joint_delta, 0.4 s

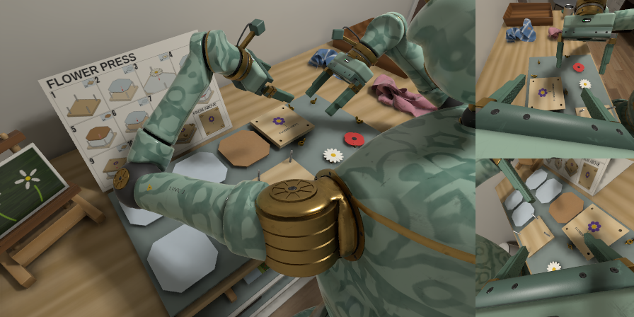R joints 76 24 -43 109 -121 105 -40, 480 3 162, -10 72 -69, 98 -6 -20, 110. L joints 78 47 -39 115 -106 86 -52, 525 109 211, 20 -78 -59, -98 -13 -16, 110. Torso joints 184. Base. Camera -49 359 595, 67 -17 -73, -28 -96 -3

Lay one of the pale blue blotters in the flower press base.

R519477449488462492500500 L368576524584569455408500
